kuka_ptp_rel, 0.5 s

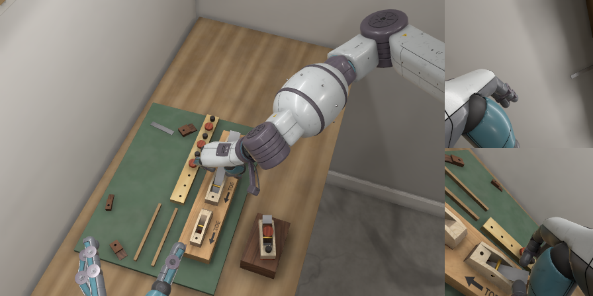R joints 77 50 -84 122 27 -84 65, 623 -181 82, 3 -26 -96, 100 8 1, 14, tips 24 34 133, 26 82 136, 8 54 92. L joints 18 30 11 131 68 -38 77, 610 221 428, 33 -93 17, -94 -34 1, 119, tips 22 14 152, 30 -130 154, 6 -130 154. Torso joints 533. Base. Camera 369 444 1130, 22 -54 -81, -92 -38 1

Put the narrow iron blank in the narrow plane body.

R: PTP_REL {A1 1.55, A2 1.00, A3 1.30, A4 0.00, A5 3.18, A6 1.71, A7 -3.72}
R: GRIP(10.5)
R: SET_thumb({thumb_x 0.0, thumb_y 2.1, thumb_z -1.1})
R: SET_index({index_x 0.2, index_y -2.9, index_z -1.1})
L: PTP_REL {A1 0.01, A2 -0.02, A3 -0.03, A4 0.02, A5 -0.06, A6 -0.02, A7 0.03}
